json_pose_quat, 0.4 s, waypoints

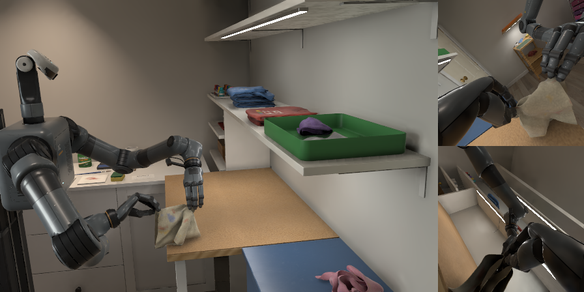R 406 -8 950, 91 11 -39, 32 41 86, 0, tips 15 42 123, 24 51 125, 6 51 125, -13 48 121. L 535 -7 953, 0 -20 -98, 3 98 -20, 0, tips 18 -45 121, 25 -60 123, 6 -53 126, -13 -53 121. Base. Camera 420 -1340 1463, 16 96 -22, 98 -17 -4
{"right": {"position": [0.406, -0.008, 0.950], "rotation": [0.436, 0.425, 0.717, 0.338], "gripper": 0.000, "thumb": [0.015, 0.042, 0.123], "index": [0.024, 0.051, 0.125], "middle": [0.006, 0.051, 0.125], "ring": [-0.013, 0.048, 0.121]}, "left": {"position": [0.535, -0.007, 0.953], "rotation": [0.001, -0.016, -0.995, 0.101], "gripper": 0.000, "thumb": [0.018, -0.045, 0.121], "index": [0.025, -0.060, 0.123], "middle": [0.006, -0.053, 0.126], "ring": [-0.013, -0.053, 0.121]}, "base": [0.000, 0.000, 0.000]}

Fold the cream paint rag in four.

{"right": {"position": [0.406, 0.017, 0.931], "rotation": [0.474, 0.378, 0.750, 0.263], "thumb": [0.021, 0.072, 0.108], "index": [0.022, 0.033, 0.116], "middle": [0.006, 0.039, 0.119]}, "left": {"position": [0.535, 0.019, 0.931], "rotation": [0.001, -0.016, -0.987, 0.161], "thumb": [0.021, -0.067, 0.109], "index": [0.024, -0.050, 0.119], "middle": [0.006, -0.041, 0.120]}}
